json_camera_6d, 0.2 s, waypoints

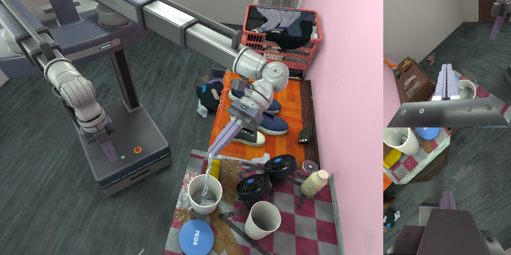R -241 91 711, 12 73 67, -85 43 -31, 0. L 57 57 579, -64 77 0, -55 -45 71, 1. Camera 912, -1 -61 -80
{"right": {"position": [-0.241, 0.091, 0.711], "rotation": [0.515, 0.531, -0.673, -0.849, 0.426, -0.313], "gripper": 0.000}, "left": {"position": [0.057, 0.057, 0.579], "rotation": [-0.540, -0.455, -0.708, -0.546, -0.451, 0.706], "gripper": 0.001}}

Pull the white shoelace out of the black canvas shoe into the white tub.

{"right": {"position": [-0.241, 0.092, 0.711], "rotation": [0.514, 0.531, -0.673, -0.849, 0.426, -0.313], "gripper": 0.000}, "left": {"position": [0.057, 0.060, 0.582], "rotation": [-0.552, -0.441, -0.707, -0.541, -0.455, 0.707], "gripper": 0.000}}
